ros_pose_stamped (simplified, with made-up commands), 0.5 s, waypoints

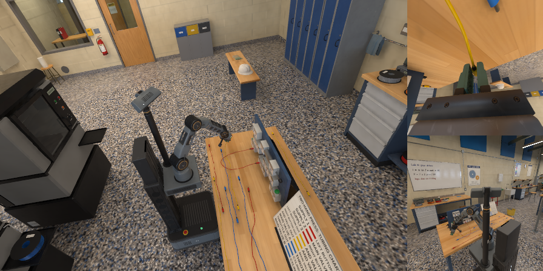R 497 258 79, 22 33 -92, -82 58 1, 12. Base. Camera 216 -1064 1327, 4 76 -65, 97 -19 -15
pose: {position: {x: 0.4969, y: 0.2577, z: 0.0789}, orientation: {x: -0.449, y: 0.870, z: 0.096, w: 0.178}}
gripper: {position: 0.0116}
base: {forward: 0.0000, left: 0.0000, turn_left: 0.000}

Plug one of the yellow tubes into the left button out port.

pose: {position: {x: 0.5550, y: 0.1969, z: 0.0886}, orientation: {x: -0.174, y: 0.963, z: 0.039, w: 0.200}}
gripper: {position: 0.0000}
base: {forward: 0.0000, left: 0.0000, turn_left: 0.001}
